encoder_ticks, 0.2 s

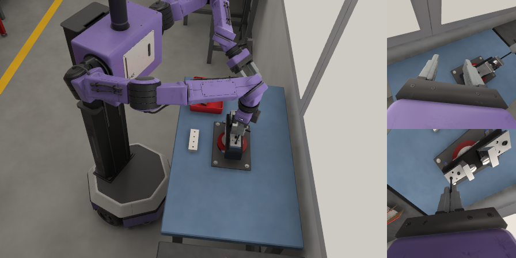R joints 114 9 64 62 -28 -100 76, 592 -44 1061, 0 1 -100, -1 100 1, 6. L joints 107 74 76 135 30 65 47, 532 204 1085, 80 -18 -58, -21 -98 0, 60. Torso joints 774. Base. Camera 761 -841 1980, -26 59 -76, 87 48 7
3340,2154,2780,2756,1724,912,2913,6,3263,2890,2911,3583,2385,2789,2578,60,774,0,0,2048

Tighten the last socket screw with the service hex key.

3350,2147,2755,2749,1746,923,2990,0,3263,2888,2911,3581,2386,2788,2578,60,773,0,0,2048
